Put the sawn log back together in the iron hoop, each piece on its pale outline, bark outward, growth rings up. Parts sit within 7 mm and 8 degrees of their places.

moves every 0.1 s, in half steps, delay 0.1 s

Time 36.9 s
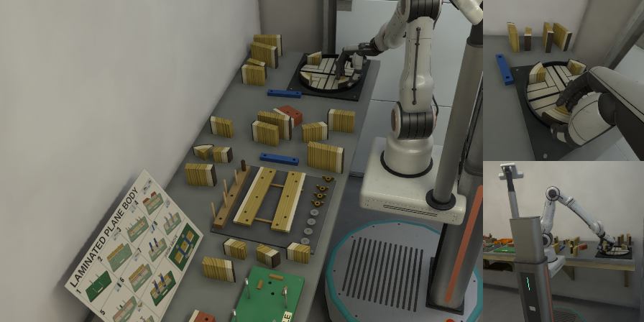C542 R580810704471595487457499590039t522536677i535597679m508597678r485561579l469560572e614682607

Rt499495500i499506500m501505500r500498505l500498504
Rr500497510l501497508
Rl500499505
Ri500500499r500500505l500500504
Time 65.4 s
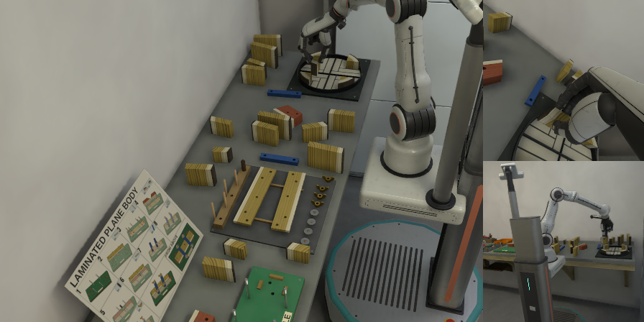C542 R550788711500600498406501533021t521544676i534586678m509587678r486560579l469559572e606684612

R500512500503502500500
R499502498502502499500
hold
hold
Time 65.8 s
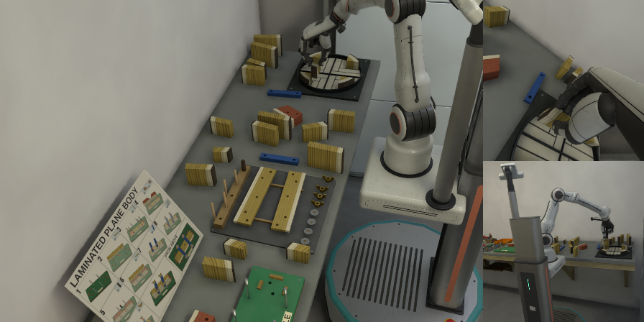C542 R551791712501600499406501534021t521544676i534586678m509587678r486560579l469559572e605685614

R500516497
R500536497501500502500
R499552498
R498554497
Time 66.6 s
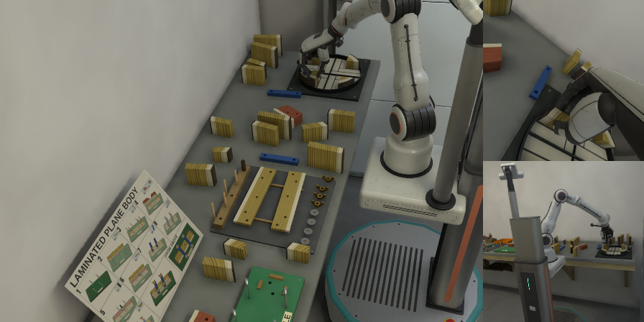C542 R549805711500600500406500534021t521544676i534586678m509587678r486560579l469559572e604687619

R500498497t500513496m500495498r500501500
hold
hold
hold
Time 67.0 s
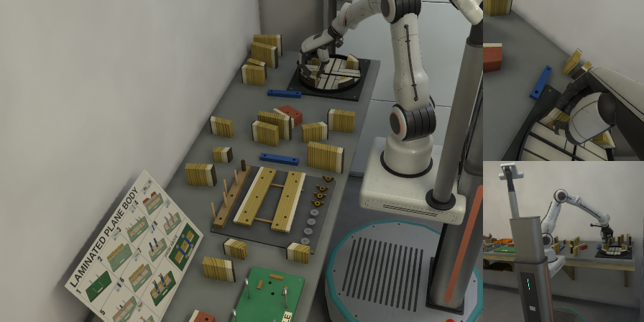C542 R549805711500600500406500534021t520544676i534586678m509587678r486561580l469559572e604687619

R499498498
R498498497
hold
hold
hold
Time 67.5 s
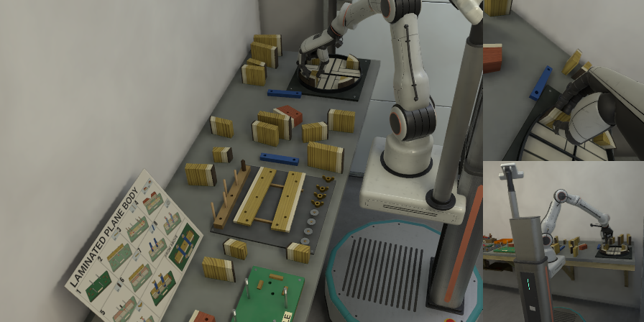C542 R548805711500600500406500534021t520544676i534586678m509587678r486561580l469559572e604687619

Rt501506499i500497499m500497499
Rt501500500i500499500m500499500
Rt500499500i500501500m500501500
Rt500499500i500502500m500502500
Rt500499500i500503500m500503500
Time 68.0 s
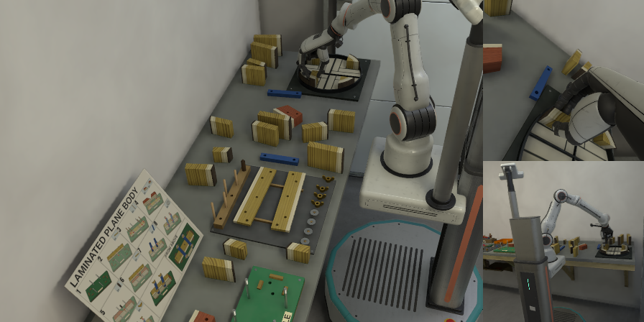C542 R548805711500600500406500534025t520542676i534588678m509589678r486561580l469559572e604687619

Rt500498500i500503500m500503500
Rt500495500i500507500m500506500r500500504l501498504
Rr500499506l500498505
Rt501498500r500495507l501497505
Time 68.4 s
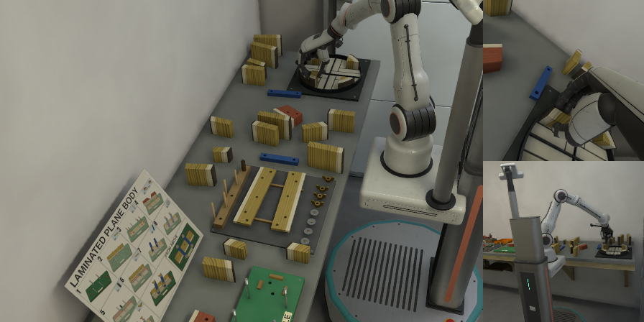C542 R548805711500600500406500534033t520539677i534593678m509594678r486561582l469558574e604687619

Ri500501500r500497507l501498506
Rr499501505l500500505
Rr500501505l500500504
Rr500500503l500500503
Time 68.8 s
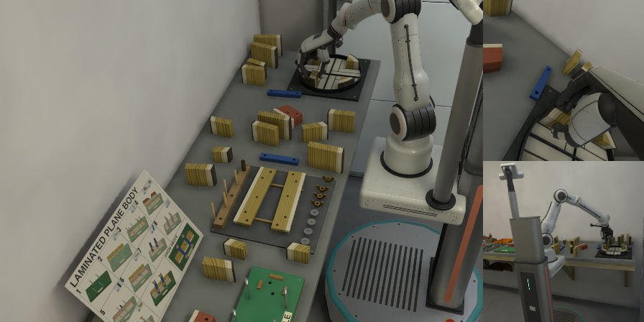C542 R548805711500600500406500534036t521538676i534595678m509595678r486558590l469556582e604687619

R500496497
R500486497r500499501l501500502
R500472497
R497452490r500500501
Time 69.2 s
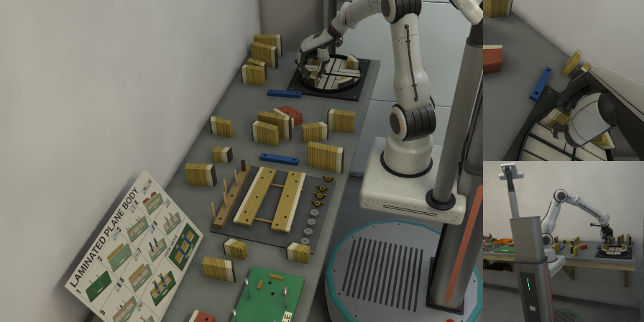C542 R548802711500600500406500534036t521538676i534595678m509595678r486557593l470556585e604687617

R491430474500496500500
R480426448500490500500
R471440422500484500500
R462460404499480498500
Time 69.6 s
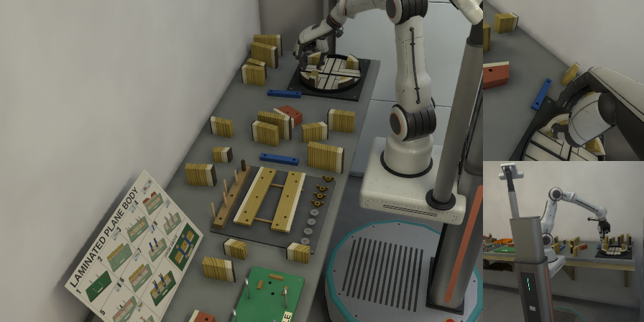C542 R545790703500600501404499529036t521538676i534595678m509595678r486557594l470556585e605683609

R460476398499478498500
R458488395497476500500
R460498393497476500500
R458504395497478500500
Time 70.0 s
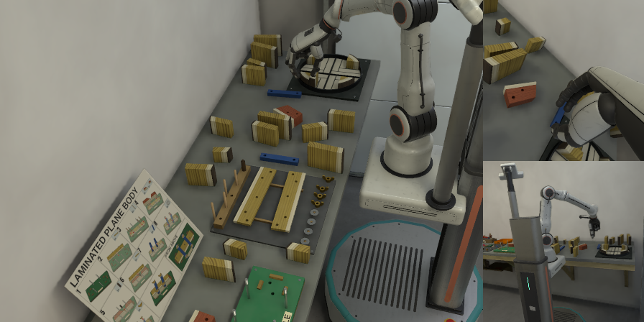C542 R536785679501600501401500511036t521538676i534595678m509595678r486557594l470556585e608679593

R457506393498478501500
R457506393498478501500
R460504393496478501500
R460504393496478501500
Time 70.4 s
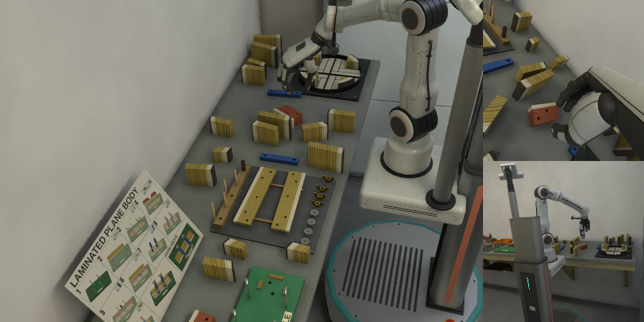C542 R527786656501600501400501495036t521538676i534595678m509595678r486557594l470556585e611678584

R458506395497476502500
R458506395497476502500
R458506395498478501500
R458504395498478501500
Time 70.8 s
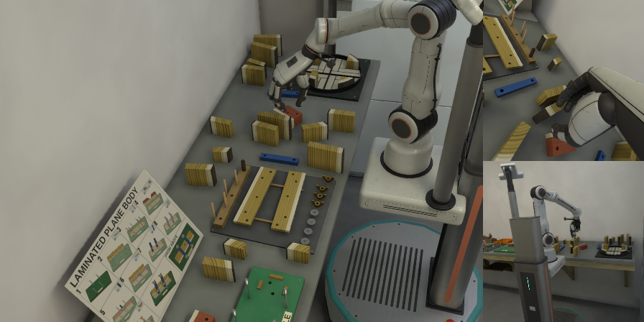C542 R519787633501600501402501478036t521538676i534595678m509595678r486557594l470556585e615678579

R459504392496478501500
R460506393496478501500
R460506393497478502500
R458504395497478502500
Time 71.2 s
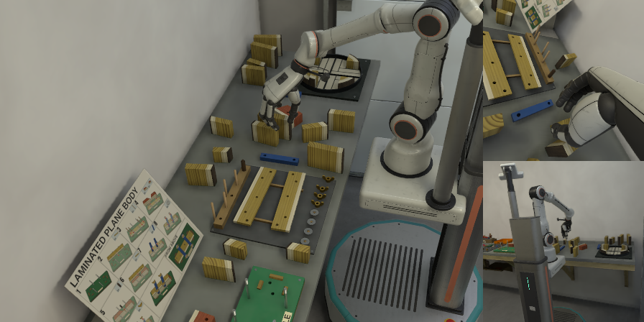C542 R510789610501600501407501462036t521538676i534595678m509595678r486557594l470556585e617678578

R459504396497478502500
R458504395497478502500
R458504395497478502500
R460504393497478502500
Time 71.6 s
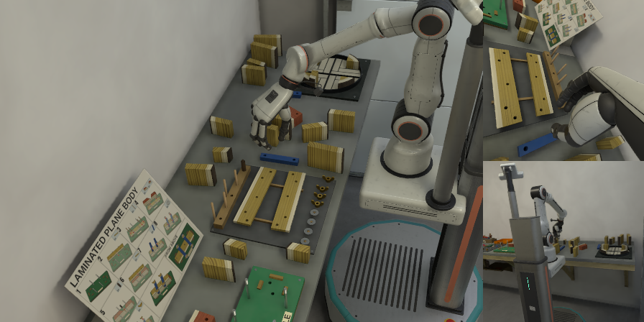C542 R501790587501600501415502448036t521538676i534595678m509595678r486557594l470556585e614678580

R459504396497478502500
R460506393497478502500
R458504395497478502500
R458504395497478502500
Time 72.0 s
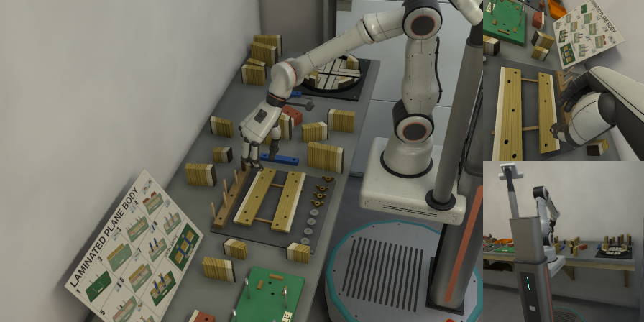C542 R493791565501600501425502434036t521538676i534595678m509595678r486557594l470556585e605679581

R459504396497478502500
R460504393497478502500
R460504393497478502500
R461504395497478502500
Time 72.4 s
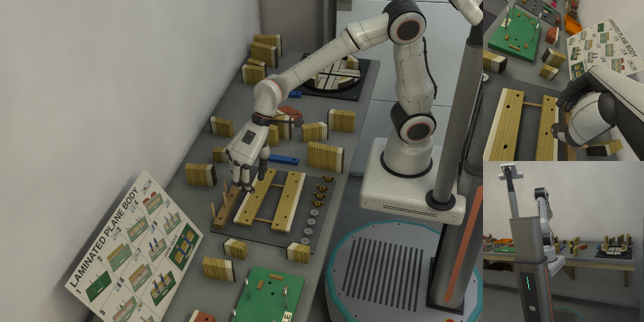C542 R485792545501600502435502424036t521538676i534595678m509595678r486557594l470556585e596680580

R461504395496478501500
R459506396496478501500
R459508396497478502500
R462510399497478502500
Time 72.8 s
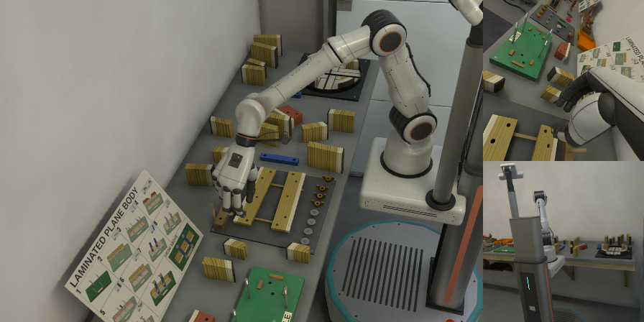C542 R475793519501600502450502413036t521538676i534595678m509595678r486557594l470556585e578686572

R464512405497480502500
R471516422497484502500
R482518449497490502500
R491514474497494502500
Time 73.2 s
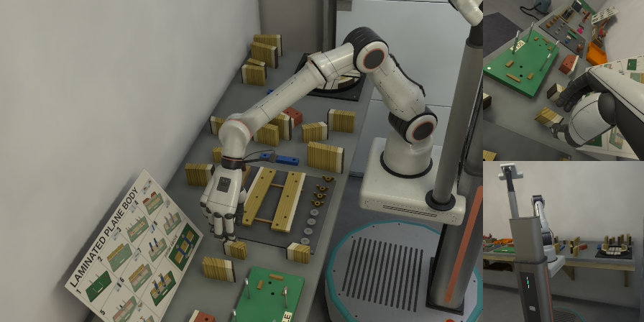C542 R469797503501600502461502408036t521538676i534595678m509595678r486557594l470556585e568692565

hold
hold
hold
hold
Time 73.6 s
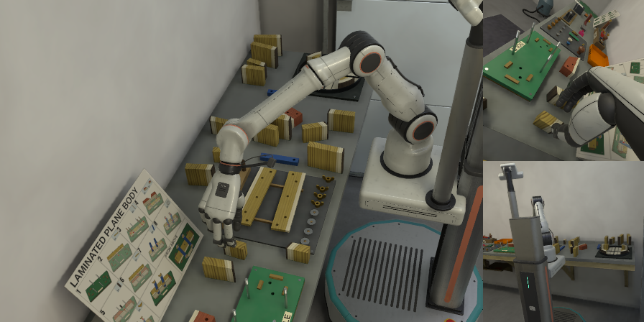C542 R469798501501600500462501407036t521538676i534595678m509595678r486557594l470556585e567693565

hold
R502498503
hold
hold
R504498502
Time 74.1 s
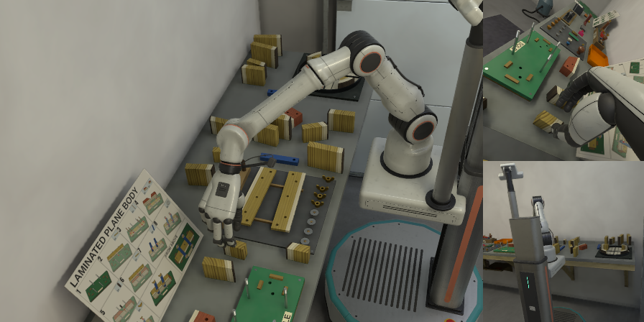C542 R469798502501600500462500407036t521538676i534595678m509595678r486557594l470556585e567693565

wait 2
R501508502
R501520502500502500500
R503534500
R504538499
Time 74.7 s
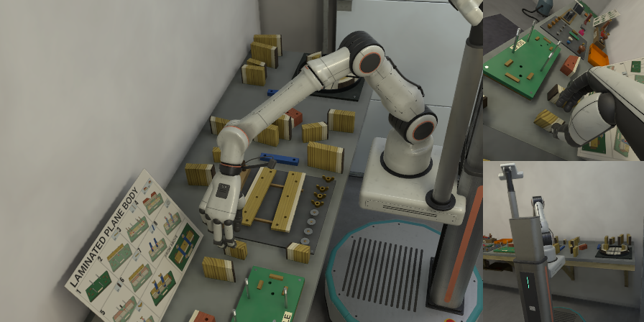C542 R469801502501600500461500408036t521538676i534595678m509595678r486557594l470556585e565694565

R504536502
R502524503
R502510503
R503502500
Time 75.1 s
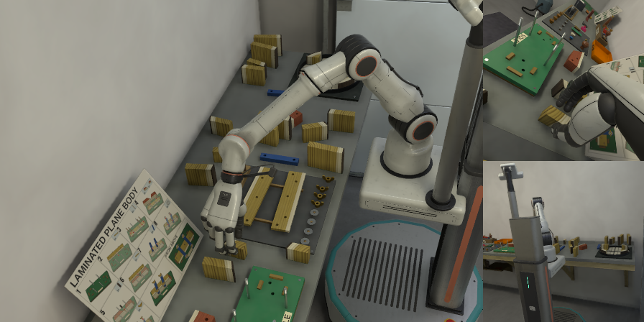C542 R469808502501600500461501408036t521538676i534595678m509595678r486557594l470556585e563695564

hold
hold
Rt500502500i500496500m500497500
Rt500508500i500491500m500491500
Rt500512500i500488500m500488500
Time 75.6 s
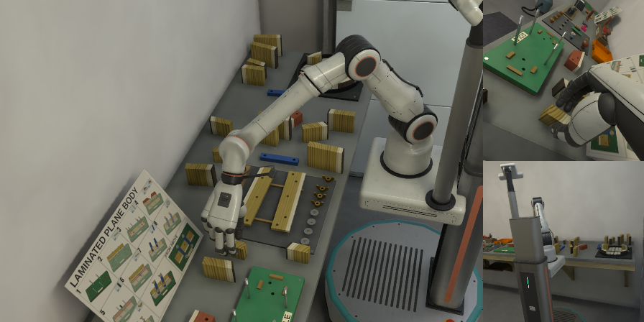C542 R469808502501600500461500408033t521539676i534593678m509594678r486557594l470556585e563695564

Ri500494500m500494500
Rt500501499i499498499m500499499
Rt501505497i499496498m500497497r500500498l500500498
Rt501510497i499494498m499494497r500500496l501500496
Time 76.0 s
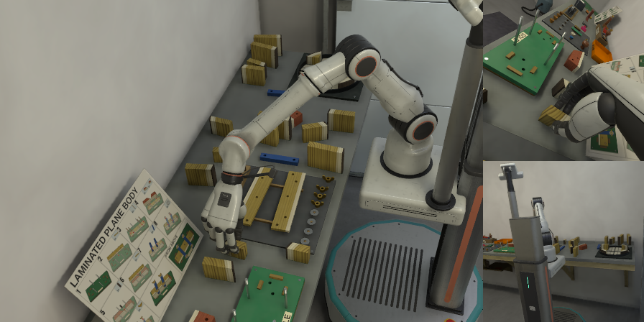C542 R469808502501600500461500408023t521544677i534588679m509588679r486557594l470556585e564695564

Rt501513497i499494498r500500496
R503494500i499494498r500500496l501501496
R503478500i499493498m500494498r500500496l501501496
R502458503500502500500r500500496
